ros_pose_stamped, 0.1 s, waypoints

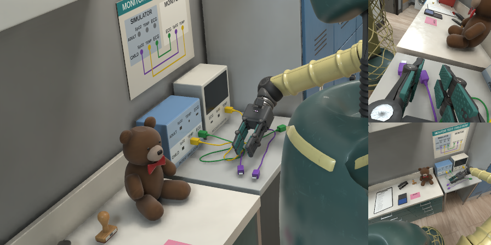R 763 -208 67, -41 78 -47, 88 47 0, 31. Base. Camera -629 703 905, 81 -42 -41, -50 -86 -10
pose: {position: {x: 0.7633, y: -0.2081, z: 0.0671}, orientation: {x: -0.443, y: -0.733, z: -0.265, w: 0.443}}
gripper: {position: 0.0312}
base: {forward: 0.0000, left: 0.0000, turn_left: 0.000}

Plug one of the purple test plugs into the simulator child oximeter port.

pose: {position: {x: 0.7552, y: -0.2044, z: 0.0592}, orientation: {x: -0.395, y: -0.742, z: -0.253, w: 0.478}}
base: {forward: 0.0002, left: 0.0000, turn_left: 0.001}
